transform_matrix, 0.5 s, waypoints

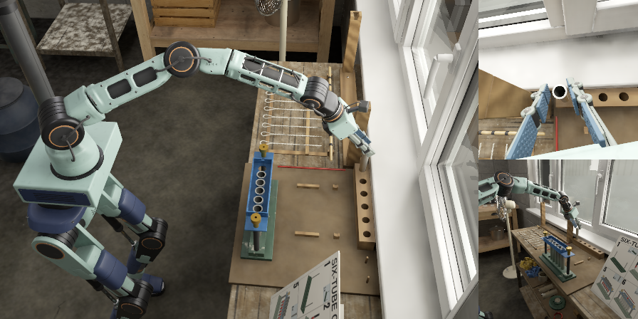R 853 170 967, 60 13 -79, 21 -98 0, 34. Base. Camera 637 -850 2017, -11 66 -74, 99 12 -4
matrix: 0.773 0.207 0.600 0.853 0.161 -0.978 0.129 0.170 0.614 -0.003 -0.789 0.967; gripper: 0.034
base: 0.000 0.000 0.000

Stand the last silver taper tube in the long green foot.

matrix: 0.772 0.210 0.600 0.853 0.164 -0.978 0.131 0.170 0.614 -0.003 -0.790 0.973; gripper: 0.019
